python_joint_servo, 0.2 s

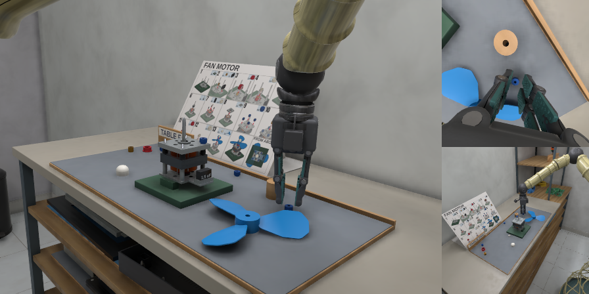R joints 135 46 27 102 -63 -60 13, 739 -392 51, 0 0 -100, 31 -95 0, 22. Torso joints 518. Camera 52 -647 326, 83 50 -26, 52 -85 3
arm.servo_j([2.354, 0.800, 0.466, 1.772, -1.094, -1.053, 0.227])
arm.gripper.move(0.022)
torso.move(0.518)

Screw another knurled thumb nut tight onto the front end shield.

arm.servo_j([2.338, 0.796, 0.458, 1.772, -1.101, -1.032, 0.230])
